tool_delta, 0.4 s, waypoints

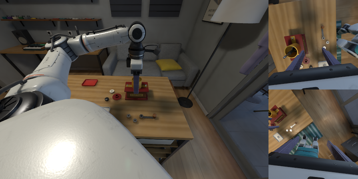R 247 73 92, 0 100 0, 68 0 -73, 128. L 11 322 387, 0 100 0, -2 0 -100, 80. Base. Head 47 42. Camera 508, 0 67 74, 100 0 0

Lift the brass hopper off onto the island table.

R500500500 L504412442501500500507 B500500500
